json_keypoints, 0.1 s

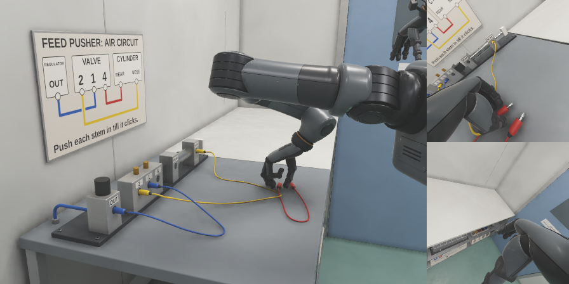R 536 -151 379, 0 0 -100, 100 0 0, 96, tips 17 -13 122, 29 106 124, 6 107 125, -18 107 121. L 390 306 19, -1 -2 -100, -40 -92 2, 21, tips 17 -28 124, 25 -65 124, 6 -65 124, -13 -40 67. Base. Camera -625 645 430, 96 -13 -26, -14 -99 0
{"right": {"points": [535.8, -150.8, 498.8, 477.7, -150.8, 378.8, 593.7, -150.8, 378.7], "thumb": [16.8, -12.7, 121.9], "index": [29.1, 105.9, 123.5], "middle": [5.6, 107.0, 124.6], "ring": [-18.0, 106.8, 121.1]}, "left": {"points": [390.4, 307.7, 139.2, 381.4, 287.1, 19.6, 397.7, 324.4, 18.9], "thumb": [17.0, -27.9, 123.6], "index": [25.2, -65.2, 124.5], "middle": [5.6, -65.1, 124.3], "ring": [-13.1, -40.3, 66.8]}, "base": [0.0, 0.0, 0.000]}

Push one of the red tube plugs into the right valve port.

{"right": {"points": [535.5, -151.0, 499.0, 477.5, -151.1, 379.0, 593.5, -150.9, 379.0]}, "left": {"points": [389.3, 307.9, 132.1, 380.6, 287.3, 12.5, 396.9, 324.5, 11.8], "thumb": [17.1, -27.5, 123.8], "index": [25.0, -65.2, 124.5], "middle": [5.6, -65.1, 124.2], "ring": [-13.3, -40.3, 66.9]}, "base": [-0.1, 0.0, 0.000]}
